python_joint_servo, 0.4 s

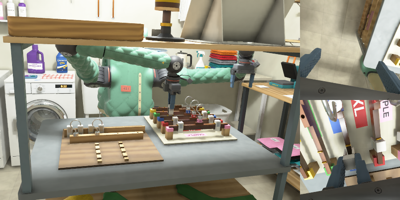R joints 119 19 -102 110 115 -79 -5, 613 109 127, 0 0 -100, 100 0 0, 20. L joints 145 88 -116 119 106 -114 34, 516 564 208, 0 0 -100, 0 -100 0, 110. Torso joints 483. Base. Camera 1830 -344 500, -93 26 -26, 26 97 5
right.servo_j([2.070, 0.333, -1.783, 1.918, 2.001, -1.382, -0.080])
right.gripper.move(0.020)
left.servo_j([2.532, 1.534, -2.023, 2.074, 1.853, -1.994, 0.592])
left.gripper.move(0.110)
torso.move(0.483)
base.move(0.000, 0.000, 0.000)

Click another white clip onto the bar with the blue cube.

right.servo_j([2.064, 0.333, -1.787, 1.924, 1.992, -1.377, -0.076])
right.gripper.move(0.000)
left.servo_j([2.532, 1.535, -2.023, 2.073, 1.853, -1.994, 0.591])
